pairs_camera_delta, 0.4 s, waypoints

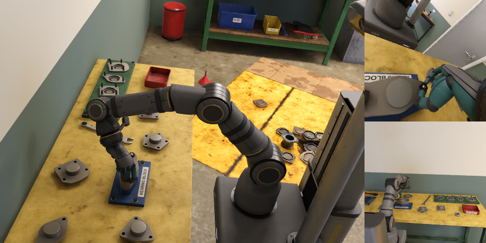R -165 167 1062, -9 82 57, 65 48 -59, 10, tips 15 23 90, 15 55 92, 5 38 53. Base. Camera 836, 11 -81 -58

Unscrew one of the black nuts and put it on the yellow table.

position x=-1 y=-2 z=+1 rotation rx=-6.5 ry=+47.2 rz=+33.7 grip=+6 thumb thumb_x=-1 thumb_y=-4 thumb_z=+0 index index_x=-1 index_y=+5 index_z=-1 middle middle_x=+0 middle_y=-1 middle_z=+8 | base forward=+0 left=+0 turn_left=+0.0
